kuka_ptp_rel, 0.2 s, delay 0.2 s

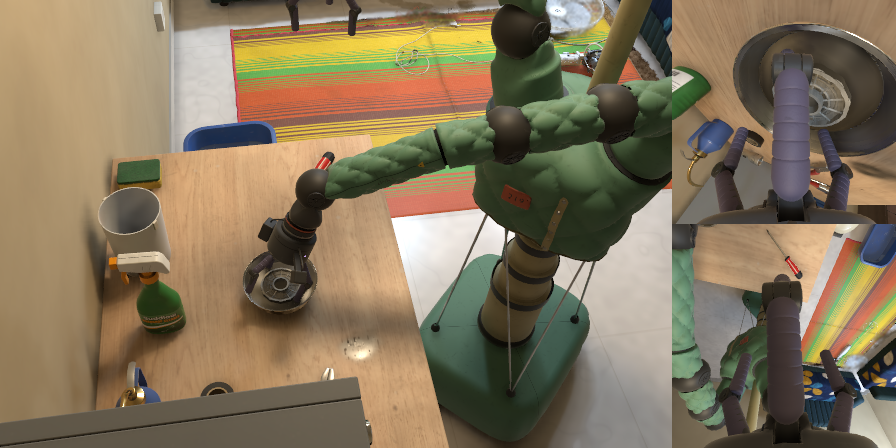R joints 18 -11 13 89 -19 83 -17, 366 -428 445, 0 0 -100, 0 -100 0, 102. L joints -38 99 -2 28 -35 46 -50, 668 -335 36, 44 -14 -89, -85 25 -46, 102. Torso joints 318. Camera 1215 212 1203, -51 -36 -78, -60 80 1

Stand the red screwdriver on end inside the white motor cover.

R: PTP_REL {A1 0.50, A2 -0.28, A3 0.40, A4 0.69, A5 0.04, A6 -0.90, A7 0.04}
L: PTP_REL {A1 -0.08, A2 -1.16, A3 0.43, A4 0.94, A5 -0.13, A6 -0.14, A7 0.26}
